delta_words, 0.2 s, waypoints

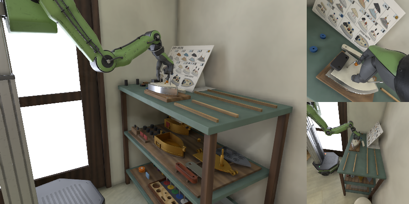R 54 156 1089, -9 99 -9, 82 13 55, 26, tips 15 18 125, 15 75 124, 6 44 75, -10 40 66. Base. Camera 1050, 0 26 97, 100 1 0

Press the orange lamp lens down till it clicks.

R left 3 down 13 near 4 tipnear 1 tipleft 2 open 1t500500500i500500501m500500500r500500500 B500500500
